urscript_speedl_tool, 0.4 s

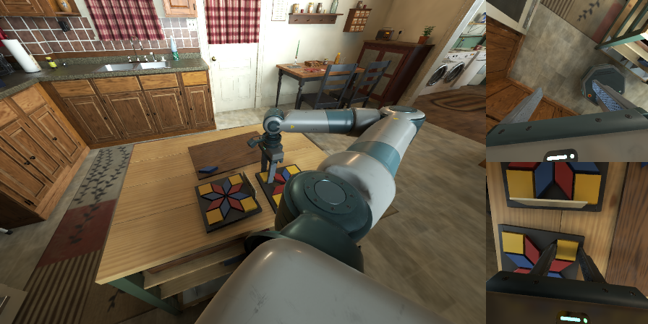R 106 513 504, 0 100 0, -31 0 95, 57. L -506 286 -289, 0 100 0, 52 0 85, 128. Base. Head -59 41. Camera 545, 0 66 75, 100 0 0

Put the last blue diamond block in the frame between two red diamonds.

speedl(in_tool([0.020, 0.011, -0.104, 0.00, 0.00, -0.02]), a=5) # right
rq_move(142) # right
speedl(in_tool([0.000, 0.000, 0.000, 0.00, 0.00, 0.00]), a=5) # left
rq_move(0) # left
set_base([0.000, 0.000, 0.000])
set_head([0.00, 0.00])
